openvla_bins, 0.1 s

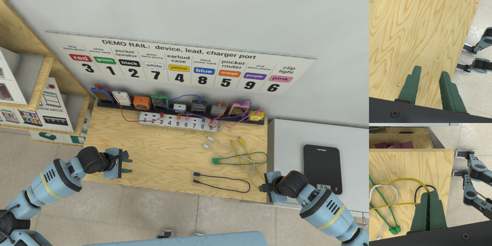R 328 276 998, -20 33 92, 12 94 -31, 2. L -231 179 985, 41 26 87, 4 95 -30, 30. Base. Camera 1123, 0 -30 -95

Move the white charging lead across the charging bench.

127 121 116 128 128 128 1 128 128 128 128 128 128 70 128 128 128
